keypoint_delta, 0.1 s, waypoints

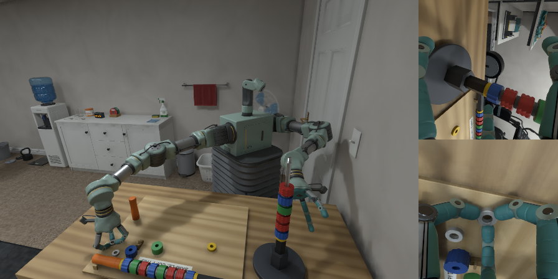R -403 662 630, 0 100 0, 51 0 86, 21, tips 0 -20 132, 15 8 132, -15 9 132. L 298 512 559, -9 50 -86, 45 -75 -48, 142, tips 0 82 147, 71 -41 147, -71 -41 147. Base. Camera 671, -1 35 94, 100 4 0

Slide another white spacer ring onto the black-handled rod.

R502501501503499511489499486t500502499i495498497m506497497 L500498500500502500500501500m500500500 B500500500
